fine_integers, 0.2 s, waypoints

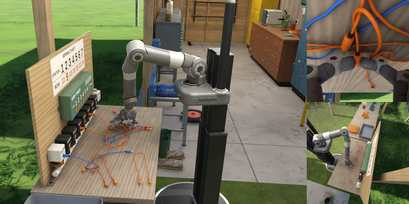R 459 -215 24, 5 -44 -90, 100 -3 7, 6, tips 0 -16 158, 30 111 168, 0 13 161, -30 106 172. Base. Camera 589 1739 1005, -15 -91 -38, -99 15 3
45868,-21535,2407,19858,19030,-3853,581,0,-1597,15848,3034,11104,16819,0,1315,16088,-3034,10599,17159,0,0,0

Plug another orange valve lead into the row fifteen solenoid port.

45732,-22385,6296,19567,19010,-3081,0,0,151,14697,3034,10509,17241,0,-1387,14185,-3034,10560,17119,9,0,-3
